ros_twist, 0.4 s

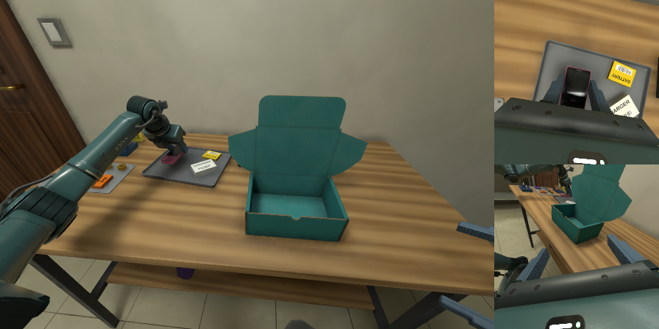R 326 -248 130, 52 82 -25, 82 -40 40, 110. L 640 398 54, 51 2 -86, 2 -100 -1, 45. Base. Camera 115 20 410, 79 19 -58, 23 -97 0

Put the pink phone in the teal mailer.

right_twist: {linear: {x: 0.000, y: 0.000, z: 0.000}, angular: {x: 0.00, y: 0.00, z: 0.00}}
right_gripper: {position: 0.110}
left_twist: {linear: {x: -0.121, y: -0.112, z: 0.155}, angular: {x: -0.02, y: 0.10, z: 0.07}}
left_gripper: {position: 0.040}
cmd_vel: {linear: {x: 0.000, y: 0.000}, angular: {z: 0.000}}
